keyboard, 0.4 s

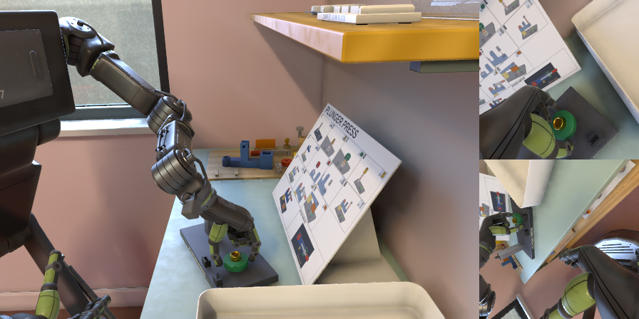R -270 402 497, 6 -17 98, 44 89 13, 96, tips 15 -12 123, 21 106 124, 4 106 125, -13 107 122, -28 104 102. L -21 465 635, 0 100 -1, -98 0 -21, 34, tips 15 -13 124, 15 -80 125, 6 -43 74, -10 -40 66, -21 -39 59. Base. Camera 504, -1 37 93, 100 3 0

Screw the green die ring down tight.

L> q6 x5 thumb 0 -3 0 index 1 -1 0
